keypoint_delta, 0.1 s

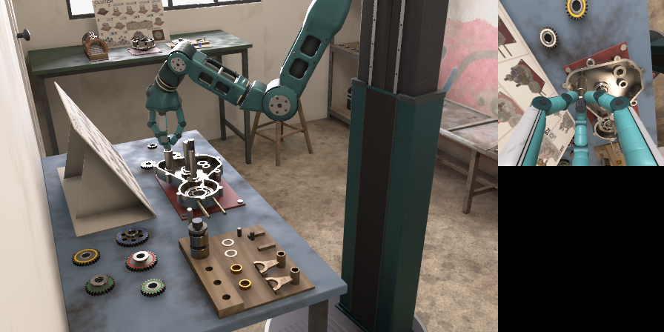R -240 527 1283, -2 100 -2, 88 1 -48, 13, tips 0 -14 153, 13 7 152, -13 7 153. Base. Camera 1451, -1 43 90, 100 3 0

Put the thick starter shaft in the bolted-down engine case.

R500502500497499502504499497t500500499i500500500m499501500
